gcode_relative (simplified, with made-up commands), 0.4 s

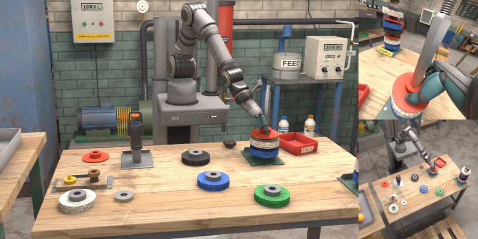R 511 227 118, 3 46 -89, 100 -8 0, 33, tips 13 8 105, 13 70 105, 5 37 62. Base. Camera 1749 -235 559, -95 13 -30, 13 99 0

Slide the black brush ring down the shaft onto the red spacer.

G91 G1 X-3.3 Y-30.1 Z17.9 A-0.6 B0.1 C-2.0 S41.2
M100 (thumb) -0.3 -5.6 0.0
M100 (index) 0.0 5.8 0.0
